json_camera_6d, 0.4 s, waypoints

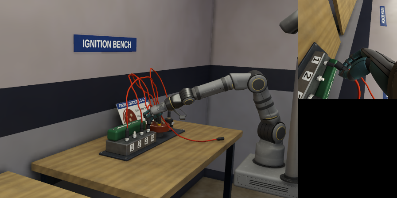R -1 94 1604, -47 52 71, -85 -4 -53, 13, tips 14 24 105, 17 49 105, 3 49 106. Base. Camera 556, 3 -99 -16
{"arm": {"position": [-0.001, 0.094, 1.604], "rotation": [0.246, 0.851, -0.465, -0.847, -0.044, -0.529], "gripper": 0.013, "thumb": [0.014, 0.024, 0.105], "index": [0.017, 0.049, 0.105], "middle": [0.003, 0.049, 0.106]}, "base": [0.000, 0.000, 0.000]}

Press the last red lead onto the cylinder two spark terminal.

{"arm": {"position": [-0.046, 0.116, 1.679], "rotation": [0.275, 0.946, -0.172, -0.712, 0.081, -0.697], "gripper": 0.000, "thumb": [0.013, 0.043, 0.098], "index": [0.017, 0.036, 0.100], "middle": [0.003, 0.043, 0.103]}, "base": [0.000, 0.000, 0.000]}
